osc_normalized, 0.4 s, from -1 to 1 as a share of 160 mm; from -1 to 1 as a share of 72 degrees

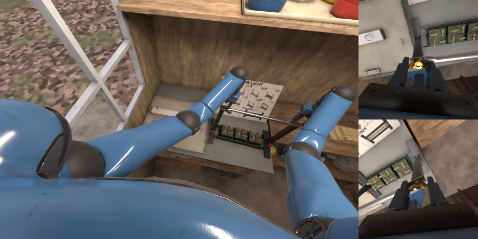R 614 -500 325, 0 0 -100, -30 -95 0, 41. L 615 -102 325, 0 0 -100, -34 -94 0, 41. Base. Camera 95 18 952, 49 14 -86, 27 -96 0

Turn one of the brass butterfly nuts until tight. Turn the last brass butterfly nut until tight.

[0.000, -0.003, 0.000, 0.000, -0.001, -0.002, -0.10, 0.000, 0.000, 0.000, 0.000, 0.000, -0.008, -0.10, 0.000, 0.000, 0.000]
